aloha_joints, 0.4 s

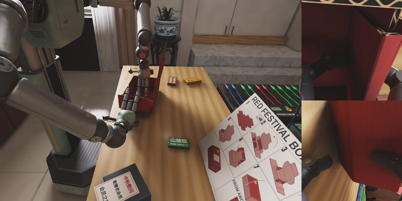R joints 65 63 -115 88 3 53 46, 456 -197 67, 4 96 -28, 1 28 96, 53, tips 0 -36 132, 23 103 129, 0 35 134, -23 99 132. L joints 86 21 -117 101 -68 -14 78, 465 117 11, 7 10 -99, 4 99 10, 5, tips 0 13 127, 23 -103 128, 0 -9 128, -23 -100 131. Torso joints 733. Base. Camera 619 -817 586, -10 81 -58, 99 15 3
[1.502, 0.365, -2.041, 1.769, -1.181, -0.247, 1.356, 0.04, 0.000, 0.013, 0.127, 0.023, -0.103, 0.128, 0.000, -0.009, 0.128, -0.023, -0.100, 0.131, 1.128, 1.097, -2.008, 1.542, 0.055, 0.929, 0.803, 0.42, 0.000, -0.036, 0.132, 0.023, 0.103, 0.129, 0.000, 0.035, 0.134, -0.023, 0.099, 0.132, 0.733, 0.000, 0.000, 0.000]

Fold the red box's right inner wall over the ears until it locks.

[1.485, 0.317, -2.060, 1.726, -1.209, -0.252, 1.378, 0.00, 0.000, 0.001, 0.122, 0.023, -0.097, 0.133, 0.000, 0.008, 0.119, -0.023, -0.093, 0.137, 1.159, 1.069, -1.986, 1.654, 0.001, 0.769, 0.816, 0.43, 0.000, -0.036, 0.132, 0.023, 0.102, 0.129, 0.000, 0.035, 0.135, -0.023, 0.103, 0.129, 0.732, 0.000, 0.000, 0.000]
